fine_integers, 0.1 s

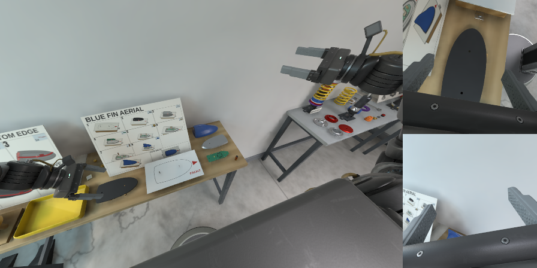R 463 -451 470, 86 50 -7, 50 -84 20, 110. L 459 292 94, 1 -62 -79, -100 -1 0, 103. Base. Camera 124 -26 633, 63 -22 -75, -32 -95 0
46312,-45072,47016,-20099,-7596,-19767,11000,45917,29212,9446,18508,-18276,6411,10300,0,0,0

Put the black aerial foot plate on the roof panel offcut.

46313,-45097,47010,-20097,-7597,-19769,11000,45909,29002,8886,18504,-18278,6416,10300,2,0,-1
